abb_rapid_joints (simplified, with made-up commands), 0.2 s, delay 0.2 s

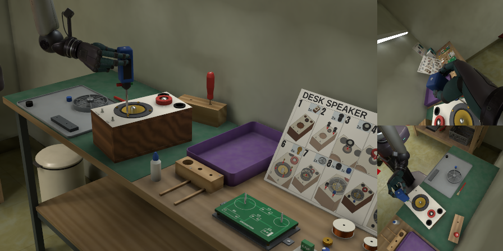R joints 11 39 -3 134 52 -73 79, 455 -252 340, 88 -42 -21, -44 -90 -3, 36, tips 13 22 124, 24 72 126, 6 73 126, -9 41 58, -20 39 54. Torso joints 886. Base. Camera -424 -1495 821, 62 66 -43, 73 -68 1
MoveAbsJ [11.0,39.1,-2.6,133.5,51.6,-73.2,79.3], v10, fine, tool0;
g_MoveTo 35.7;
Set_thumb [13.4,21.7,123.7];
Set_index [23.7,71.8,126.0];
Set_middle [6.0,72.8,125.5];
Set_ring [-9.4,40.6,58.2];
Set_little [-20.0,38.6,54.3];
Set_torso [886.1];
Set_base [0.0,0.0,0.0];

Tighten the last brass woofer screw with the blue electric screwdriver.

MoveAbsJ [10.2,40.4,-2.0,132.8,52.6,-74.0,79.5], v30, fine, tool0;
g_MoveTo 20.6;
Set_thumb [18.0,55.8,112.1];
Set_index [21.5,52.0,119.4];
Set_middle [5.4,53.2,118.1];
Set_ring [-9.6,40.9,57.7];
Set_little [-19.3,38.5,54.8];
Set_base [-0.1,-0.1,0.0];
